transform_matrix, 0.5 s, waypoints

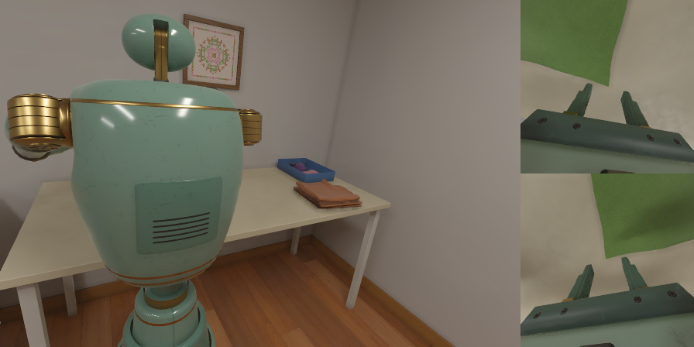R 575 -117 111, 10 0 -99, 99 0 11, 51. L 580 123 115, 11 0 -99, -99 1 -11, 53. Base. Camera -659 135 564, 80 -51 -31, -50 -86 11
right matrix: -0.003 0.994 0.105 0.575 1.000 0.003 0.005 -0.117 0.004 0.105 -0.994 0.111; gripper: 0.051
left matrix: -0.006 -0.994 0.112 0.580 -1.000 0.006 0.005 0.123 -0.006 -0.112 -0.994 0.115; gripper: 0.053
base: 0.000 0.000 0.000

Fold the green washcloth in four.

right matrix: -0.002 0.996 0.085 0.585 1.000 0.002 0.001 -0.118 0.001 0.085 -0.996 0.061
left matrix: -0.005 -0.995 0.104 0.589 -1.000 0.005 0.000 0.129 0.000 -0.104 -0.995 0.066; gripper: 0.050
